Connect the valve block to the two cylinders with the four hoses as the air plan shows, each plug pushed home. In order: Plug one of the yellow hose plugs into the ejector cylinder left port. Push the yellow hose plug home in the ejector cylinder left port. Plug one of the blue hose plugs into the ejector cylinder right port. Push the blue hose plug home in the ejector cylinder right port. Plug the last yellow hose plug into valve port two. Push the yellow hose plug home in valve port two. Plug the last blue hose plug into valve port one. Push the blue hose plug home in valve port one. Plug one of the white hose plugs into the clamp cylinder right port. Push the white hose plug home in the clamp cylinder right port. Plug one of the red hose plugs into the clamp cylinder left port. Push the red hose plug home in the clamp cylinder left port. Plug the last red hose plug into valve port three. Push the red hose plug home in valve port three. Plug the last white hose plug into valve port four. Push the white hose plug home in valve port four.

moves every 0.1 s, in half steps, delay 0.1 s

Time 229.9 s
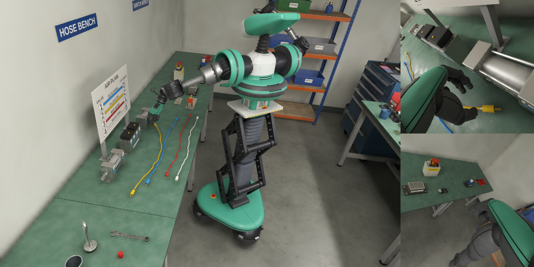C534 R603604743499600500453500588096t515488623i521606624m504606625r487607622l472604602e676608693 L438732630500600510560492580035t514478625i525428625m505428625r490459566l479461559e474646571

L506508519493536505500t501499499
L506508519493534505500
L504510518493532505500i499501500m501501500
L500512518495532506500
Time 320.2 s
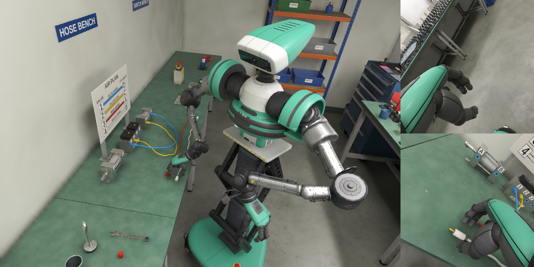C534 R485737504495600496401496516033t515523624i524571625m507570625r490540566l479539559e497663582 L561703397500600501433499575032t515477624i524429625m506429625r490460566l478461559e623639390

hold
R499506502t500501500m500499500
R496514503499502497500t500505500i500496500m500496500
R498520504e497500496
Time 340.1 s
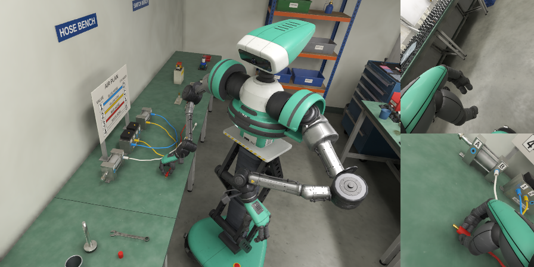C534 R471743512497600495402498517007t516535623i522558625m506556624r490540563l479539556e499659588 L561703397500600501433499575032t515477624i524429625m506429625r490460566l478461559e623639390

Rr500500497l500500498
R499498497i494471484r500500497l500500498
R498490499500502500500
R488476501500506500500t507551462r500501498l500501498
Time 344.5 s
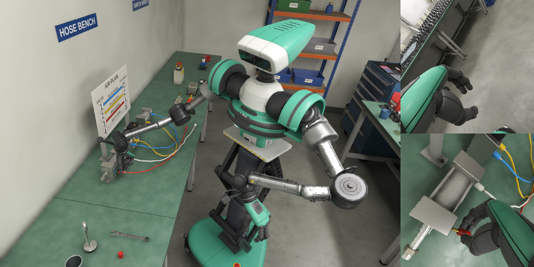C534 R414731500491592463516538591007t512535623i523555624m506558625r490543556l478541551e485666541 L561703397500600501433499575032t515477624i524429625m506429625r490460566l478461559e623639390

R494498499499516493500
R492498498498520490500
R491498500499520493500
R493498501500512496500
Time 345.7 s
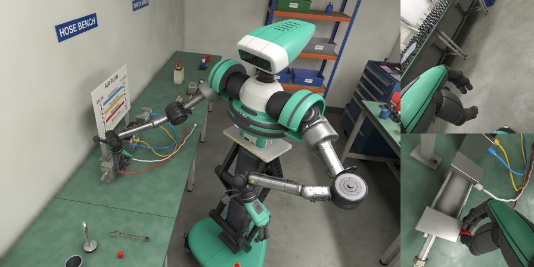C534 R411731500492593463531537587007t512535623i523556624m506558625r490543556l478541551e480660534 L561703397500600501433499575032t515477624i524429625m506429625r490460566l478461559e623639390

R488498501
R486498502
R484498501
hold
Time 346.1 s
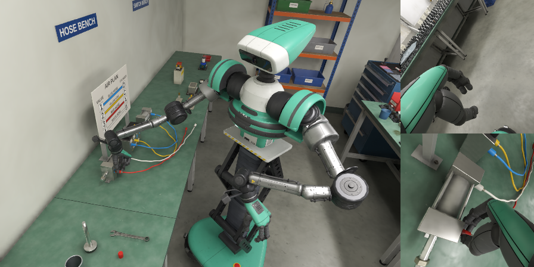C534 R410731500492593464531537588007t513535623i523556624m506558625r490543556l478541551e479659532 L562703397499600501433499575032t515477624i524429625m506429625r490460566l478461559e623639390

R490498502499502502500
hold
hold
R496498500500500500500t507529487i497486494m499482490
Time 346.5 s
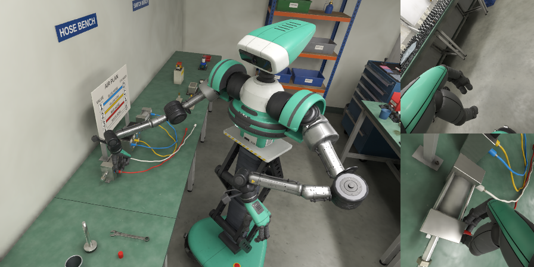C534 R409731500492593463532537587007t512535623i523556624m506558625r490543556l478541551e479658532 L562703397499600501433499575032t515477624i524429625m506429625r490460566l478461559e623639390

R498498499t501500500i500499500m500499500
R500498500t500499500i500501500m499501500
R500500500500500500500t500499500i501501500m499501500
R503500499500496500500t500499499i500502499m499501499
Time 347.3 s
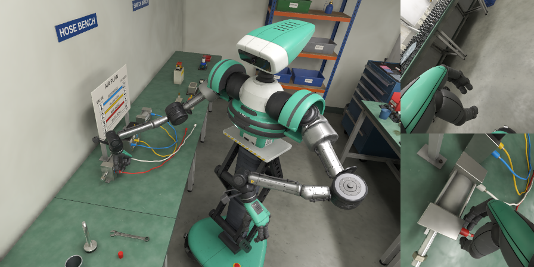C534 R411732500494593463522538590019t513529623i523563625m506564625r490542558l478541552e481661535 L561703397500600501433499575032t515477624i524429625m506429625r490460566l478461559e623639390

R505502498t502500501i500501501m500500501
Rr500500504l500500503
Rr500500502l500500502
Rt500502501i500497500m500497500r500500503l500499503
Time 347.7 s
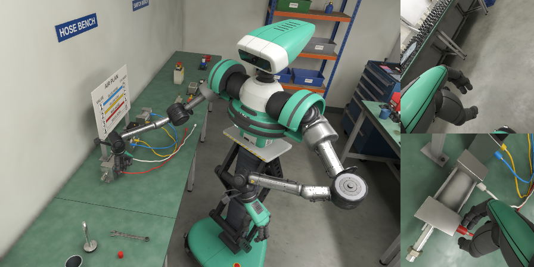C534 R412732499494593463519537591021t515529624i523565626m506565626r490541564l478540557e482663537 L561703397500600501433499575032t515477624i524429625m506429625r490460566l478461559e623639390

R501500503499500502500t500504501i501494500m500494500
R500500504t500505500
Rt500507500i500494500m500494500
R497500501t500507500i500494500m500494500
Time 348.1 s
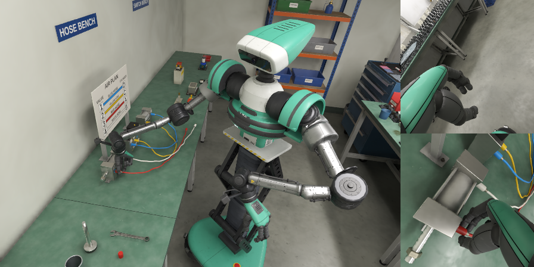C534 R412732500494593463518538591012t515532625i524560626m506559626r490540566l479539560e483664537 L561703397500600501433499575032t515477624i524429625m506429625r490460566l478461559e623639390

Rt500501499i500498499m500494499
Rm500494499
R497498496498498499500m500493499
R495496493
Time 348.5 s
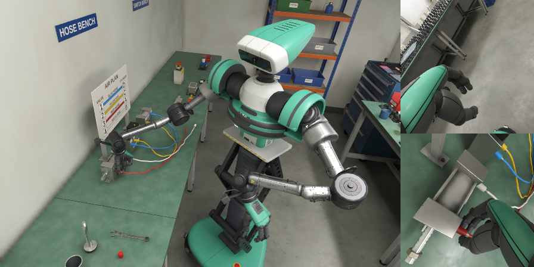C534 R412732500494593462518538591010t514532625i524559625m506554626r490540566l478539560e483664537 L561703397500600501433499575032t515477624i524429625m506429625r490460566l478461559e623639390

R491496495m500493499
R487496498500500500500t502513496i498495498m500493496r500500499l500501499
R483496498t505536484i496483493m498482489r500500497l501501498
R480494499t509553466i494473486m497473479l501500497
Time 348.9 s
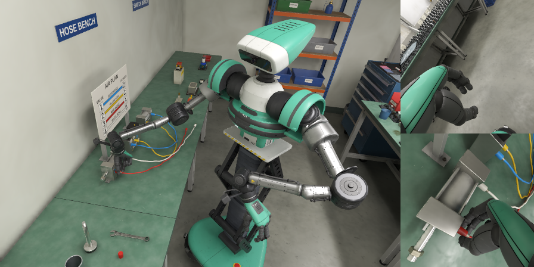C534 R412732499496592462518538591008t514532624i524558625m507553627r490540566l478539559e482662536 L562703397500600501433499575032t515477624i524429625m506429625r490460566l478461559e623639390

R476494499t511555459i494470483m496470477r500500497l501500497
R473494500t511553460r500500497
R470492501m497472479r500500497l501500498
R467490499t512553460i493469483m497471479r500500497l500500498
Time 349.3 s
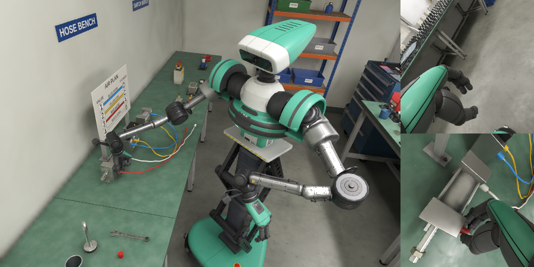C534 R411732500496593462518538591003t513537623i524558625m506551625r490540562l479539556e481661533 L562703397499600501433499575032t515477624i524429625m506429625r490460566l478461559e623639390

R470492498r500500497l500500498
R465490498
R460490500i493468483m497470478r500501497l500501498
R494506499500500500500
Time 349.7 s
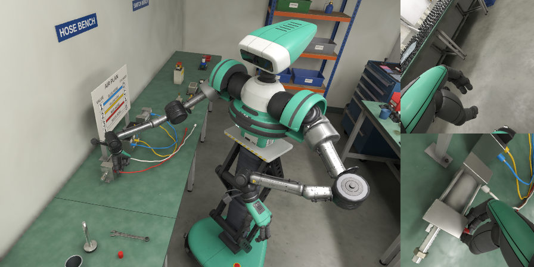C534 R410732499497593463519537591003t513537623i524559625m506551625r490540559l479539554e479658531 L562703397499600501433499575032t515477624i524429625m506429625r490460566l478461559e623639390

R494506499500500500500
Ri493467482r499501499l500501499
hold
hold
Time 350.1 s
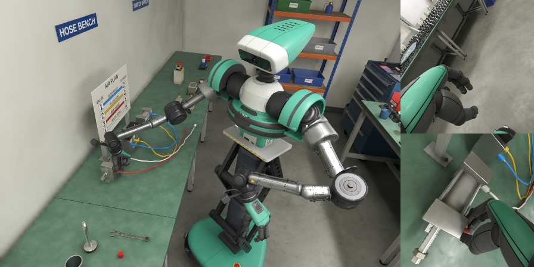C534 R410732499498593463519537591003t513537623i524558626m506551625r490542557l478541552e479659532 L561703397500600501433499575032t515477624i524429625m506429625r490460566l478461559e623639390

Rt512554459m496470478r500501499l500501499
hold
R496502498
R506502496
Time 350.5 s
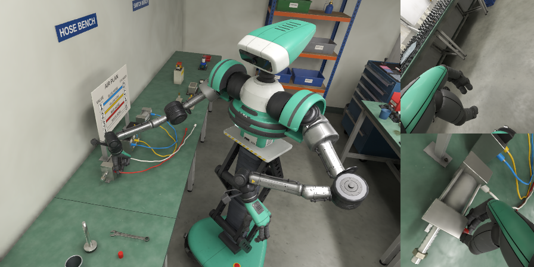C534 R410732499498593463519537591003t514536623i524558626m506550625r490542556l478542551e479659532 L562703397499600501433499575032t515477624i524429625m506429625r490460566l478461559e623639390

R506504496
hold
hold
hold
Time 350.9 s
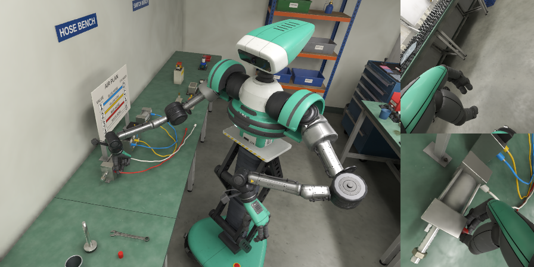C534 R410732499497593463519537591003t514536623i524558626m507550626r490542556l478542551e480661533 L561703397500600501433499575032t515477624i524429625m506429625r490460566l478461559e623639390

R500500500500500500500
hold
hold
hold
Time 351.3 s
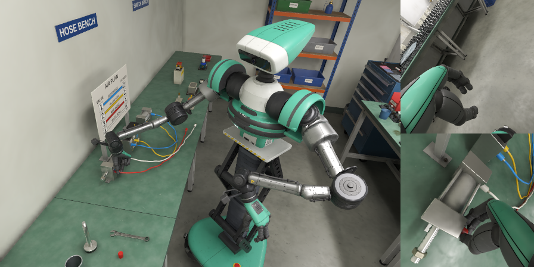C534 R410732499497593463519537591002t515536623i524558626m506549625r490542556l478542551e480661534 L561703397500600501433499575032t515477624i524429625m506429625r490460566l478461559e623639390

R501500498t510554460r500501500
Rt509548468i494473486m497477483r500500501l501499501
Rt504525489i497490495m499497494r500499503l500500503
Rt501495500i500508499m500516500r500498508l501498507
Rt500487501i500512499m500519499r500499505l501498507
Rt501484502i500512500m500517500
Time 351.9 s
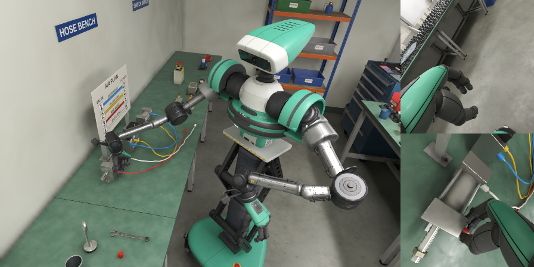C534 R410732499497593462519537591007t515537623i524561625m506557625r490541559l478541554e480661533 L561703397500600501433499575032t515477624i524429625m506429625r490460566l478461559e623639390

Rt500488501i500507500m500509500r500500502
Rt500496500i500502500m500502500
Rt500501500i500499500m500498500r500500502l500500501
R503492504r500500502
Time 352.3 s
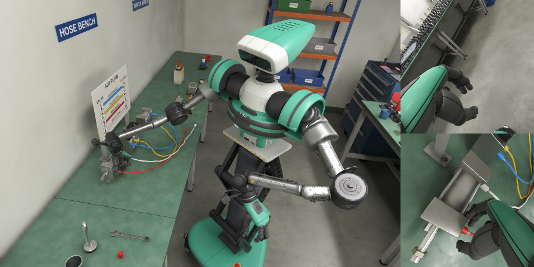C534 R411732499497593463519537591035t515522624i524571625m506572625r490541564l479539559e480661533 L561703397500600501433499575032t515477624i524429625m506429625r490460566l478461559e623639390

R505480507
R515468510r500499501
R527458509
R544454507504490500500
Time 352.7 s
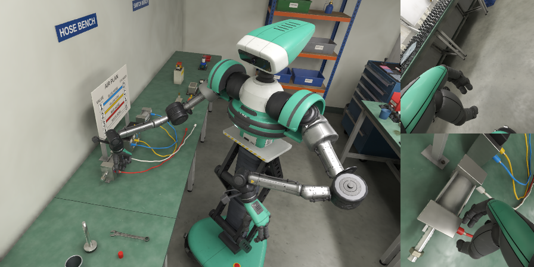C534 R412729500497593463519537591032t515523625i524570625m506570625r490541566l479539560e482663537 L561704397500600501433499575032t515477624i524429625m506429625r490460566l478461559e623639390

R561452500508476502500
R570460495512468504500
R570470491513464505500
R565476491516464504500e512508538
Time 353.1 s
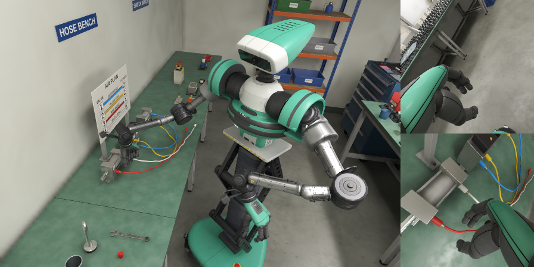C534 R424719501500594467505533594032t515523625i524570625m506570625r490540566l479539560e487669547 L561703397500600501433499575032t515477624i524429625m506429625r490460566l478461559e623639390

R559478490516464504500e492486546
R557480493515464506500e475466552
R557482493515464506500e470454550
R559482494514464503500e467450537
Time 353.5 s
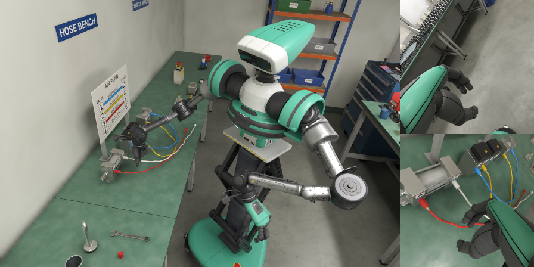C534 R437714500502598479479521595032t515523625i524570625m506570625r490540566l479539560e487667557 L561704397500600501433499575032t515477624i524429625m506429625r490460566l478461559e623639390

R559482494514464503500e467448530
R561480495513464505500e465446520
R563480496513464505500e462442512
R566478498514466503500e461436502
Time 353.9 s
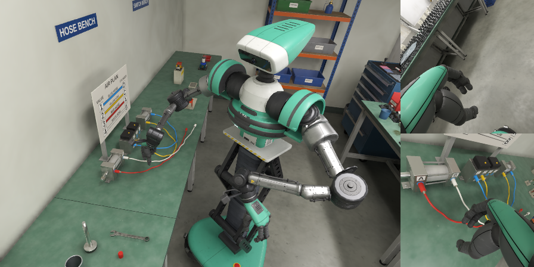C534 R450710499502599490453510588032t515523625i524570625m506570625r490540566l479539560e480656564 L561704397500600501433499575032t515477624i524429625m506429625r490460566l478461559e623639390

R568476499514470503500e462436492
R560476502508480502500e469442486
R550480503e475450487
R532486503501498498500e485470490
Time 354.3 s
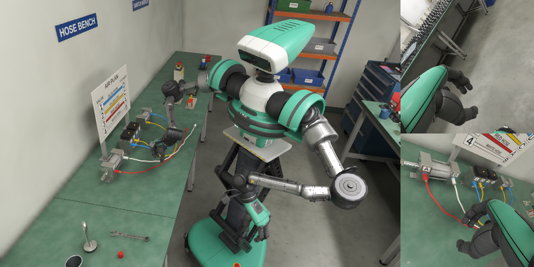C534 R464705499500600499435501576032t515523625i524570625m506570625r490540566l479539560e472643563 L561703397500600501433499575032t515477624i524429625m506429625r490460566l478461559e623639390

Re494488495
hold
R498500499500500500500
hold
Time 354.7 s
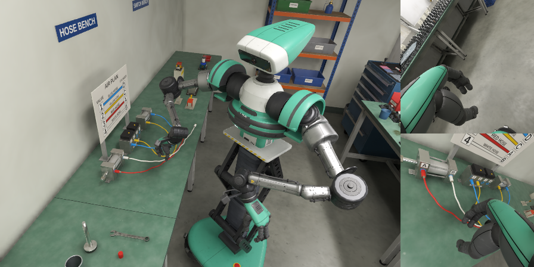C534 R468704500500600499434501575032t515523625i524570625m506570625r490540566l479539560e470639562 L561703397500600501433499575032t515477624i524429625m506429625r490460566l478461559e623639390

hold
B499498496
B497494487
B495489475
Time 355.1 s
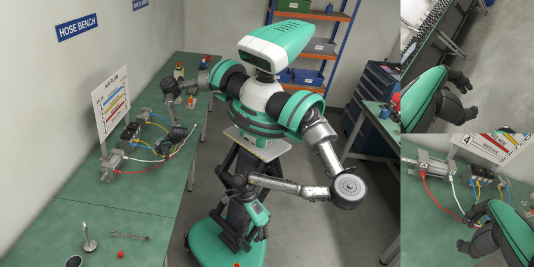C534 R468704501500600500435500576032t515523625i524570625m506570625r490540566l479539560e471639563 L560704397500600501434499575032t515477624i524429625m506429625r490460566l478461559e623639390

B492485463
B489480452
B486476443
B484473435
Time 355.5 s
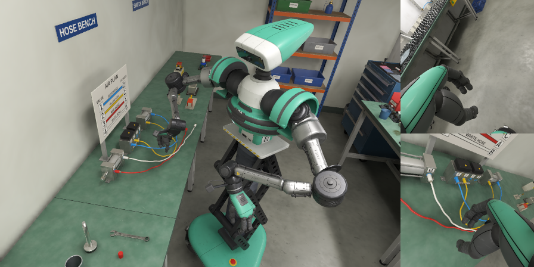C534 R467704521500600500444500583032t515523625i524570625m506570625r490540566l479539560e476639580 L546704407500600501443499582032t515477624i524429625m506429625r490460566l478461559e610639393

B483471429
B482469424
B481468422
B481468421
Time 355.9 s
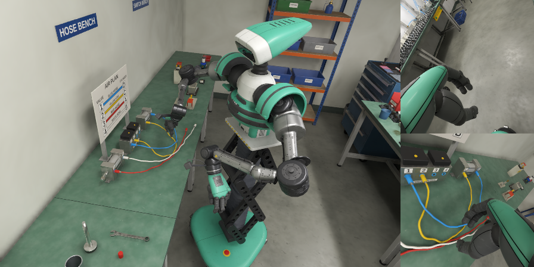C534 R472704559500600499464501593032t515523625i524570625m506570625r490540566l479539560e492639613 L525704431500600501462499593032t515477624i524429625m506429625r490460566l478461559e584639402

B481468422
B482469425
B483471431
B485475438
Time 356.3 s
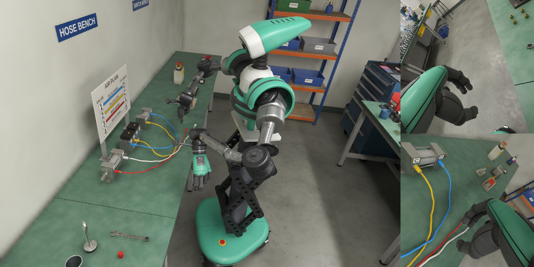C534 R486704597500600499486501599032t515523625i524570625m506570625r490540566l479539560e518639645 L508703460500600501484499599032t515477624i524429625m506429625r490460566l478461559e559639418

B487478446
B490482456
B493486467
B495491479
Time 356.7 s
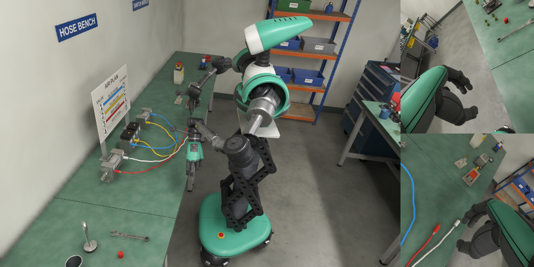C534 R500704619500600499501501600032t515523625i524570625m506570625r490540566l479539560e541639663 L501703480500600500499500600032t515477624i524429625m506429625r490460566l478461559e544639433

B498496490
B501497493
B502493485
B503487473
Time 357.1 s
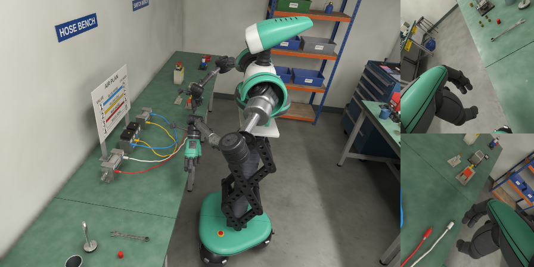C534 R503704624500600499504501600032t515523625i524570625m506570625r490540566l479539560e547639667 L499704485500600501503499600032t515477624i524429625m506429625r490460566l478461559e540639438

B505481461
B506476450
B506472441
B507468434
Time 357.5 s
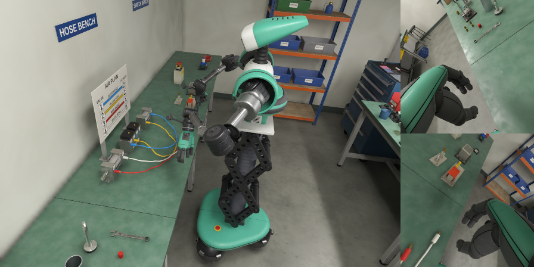C534 R512704642500600499517501599032t515523625i524570625m506570625r490540566l479539560e559639678 L490704505500600501516499599032t515477624i524429625m506429625r490460566l478461559e527639450

B508466428
B508464424
B507463421
B507462421
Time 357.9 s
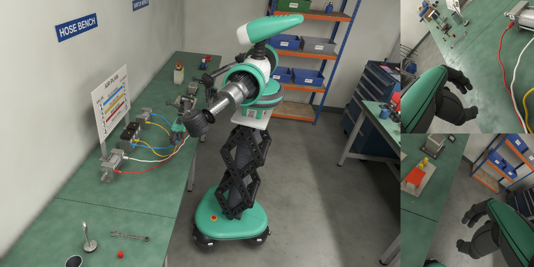C534 R531704670500600500538501593032t515523625i524570625m506570625r490540566l479539560e584639695 L480704541501600501537499593032t515477624i524429625m506429625r490460566l478461559e505639479

B508464423
B508466428
B507468433
B506471440
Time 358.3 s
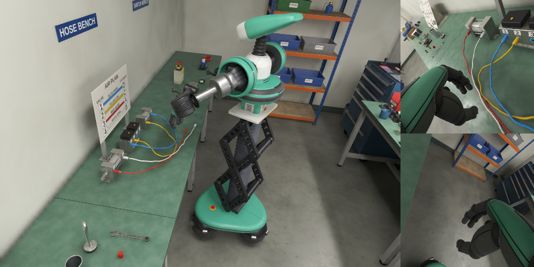C534 R557704695499600499558501582032t515523625i524570625m506570625r490540566l479539560e615639706 L479703580501600500557499582032t515477624i524429625m506429625r490460566l478461559e489639514

B506476449
B505481459
B503486470
B502492482
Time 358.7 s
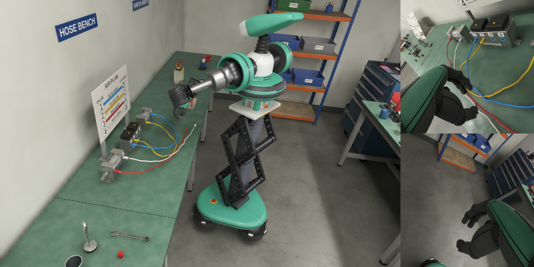C534 R577704707499600499569501573032t515523625i524570625m506570625r490540566l479539560e637639710 L483703605500600500568500573032t515477624i524429625m506429625r490460566l478461559e483639540

hold
hold
hold
hold
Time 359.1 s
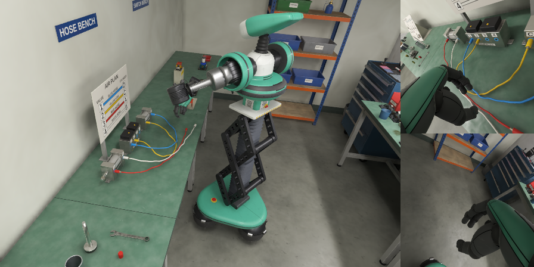C534 R579704708499600500570501571032t515523625i524570625m506570625r490540566l479539560e642639710 L483704607501600500569499572032t515477624i524429625m506429625r490460566l478461559e482639545

hold
L508504515500508500500
L513512527500518500500
L517522533501528503500
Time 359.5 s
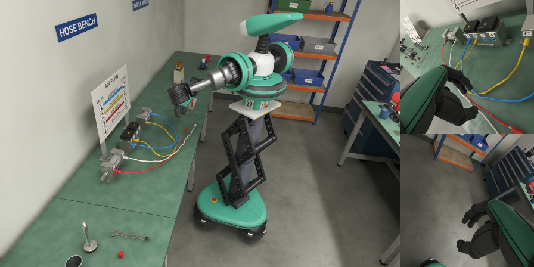C534 R579704708499600500570501571032t515523625i524570625m506570625r490540566l479539560e642639710 L484704609501600500572499569032t515477624i524429625m506429625r490460566l478461559e482640546

L518530534501534503500
L519534532501536503500
L518536530502536501500
L516536526502536501500
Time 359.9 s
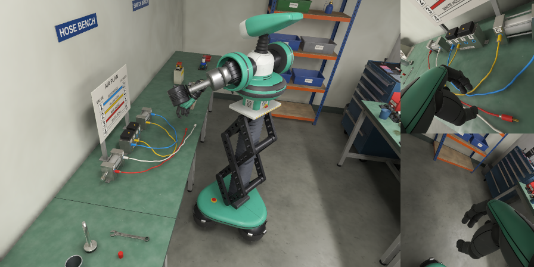C534 R579704708499600500570501571032t515523625i524570625m506570625r490540566l479539560e642639710 L488711616499600501587500550032t515477624i524429625m506429625r490460566l478461559e482644551

L512538524501536503500e500504509
L511540522501538503500
L510540521502538501500
L511542519502536501500
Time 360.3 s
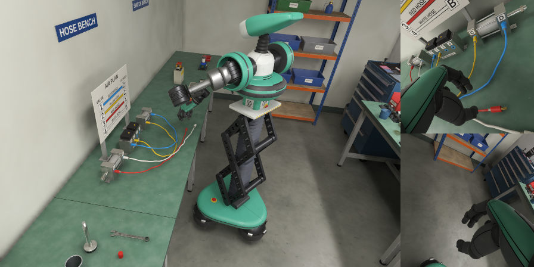C534 R579704708499600500570501571032t515523625i524570625m506570625r490540566l479539560e642639710 L491719622498600502597501524032t515477624i524429625m506429625r490460566l478461559e483645553

L510546516501536503500
L509548514501534503500
L507548513502530501500
L504546509502520501500
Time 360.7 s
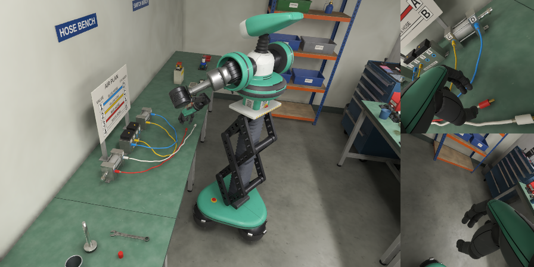C534 R579704708499600500570501571032t515523625i524570625m506570625r490540566l479539560e642639710 L493729625498600503600502498032t515477624i524429625m506429625r490460566l478461559e484648553

L503542504
L502526501e502508510
hold
hold
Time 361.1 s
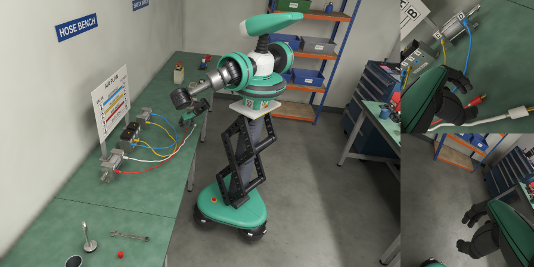C534 R579704708499600500570501571032t515523625i524570625m506570625r490540566l479539560e642639710 L493737626497600504600503492032t515477624i524429625m506429625r490460566l478461559e485650555

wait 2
L500500500
L500504500t500495500i500504500m500505500
L500510500
L500518500501500498500t500495500i500504500m500505500
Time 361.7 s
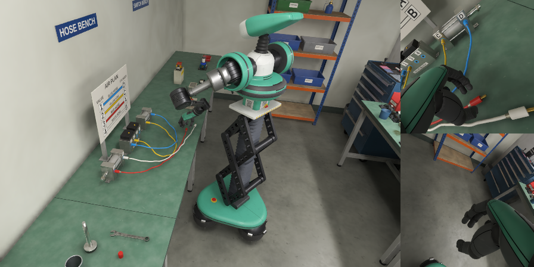C534 R579704708499600500570501571032t515523625i524570625m506570625r490540566l479539560e642639710 L493737626498600504600503492030t515476624i524430625m506430625r490460566l478461559e485650555

L500526500t500496500i500504500m500505500
L500524500t499496500i500504500m500505500
L501518498t499496500i500504500m500505500
L499512497t500496500i500504500m500505500
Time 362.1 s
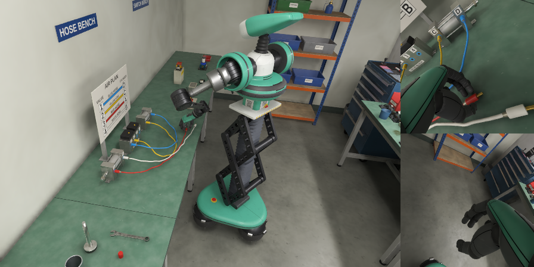C534 R579704708499600500570501571032t515523625i524570625m506570625r490540566l479539560e642639710 L493742626498600504600502492018t515470624i524436625m506437625r490460566l478461559e486652556

Lt500495500i500504500m500505500
Lt501500500i500504500m500499500
Li500504500m500499499
Lt501488496i499504498m499507497
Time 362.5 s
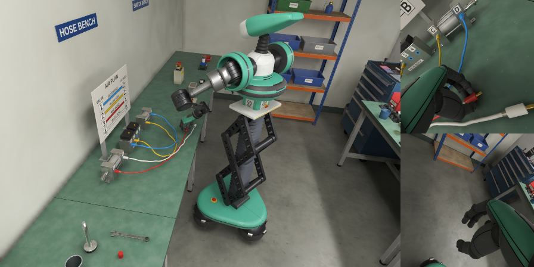C534 R579704708499600500570501571032t515523625i524570625m506570625r490540566l479539560e642639710 L493743626498600504600502492012t515467625i524440625m507440626r490460566l478461559e486653556

Lt504464484i497515494m499518492r500500498l501499498
L500502500t509448466i495525487m498526485r500500497
Lt510445459i495528485m498528482l501500497
Lm497529481r500500497l500500498
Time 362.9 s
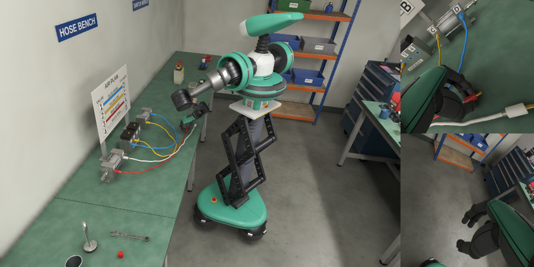C534 R579704708499600500570501571032t515523625i524570625m506570625r490540566l479539560e642639710 L493743626498600504600502492008t515465624i523442625m507442625r490460564l479460558e486653556

Lr500500497l500500498
Li495528484r500500497l500500498
L498500499t510448460r500500497l501499498
L498494499
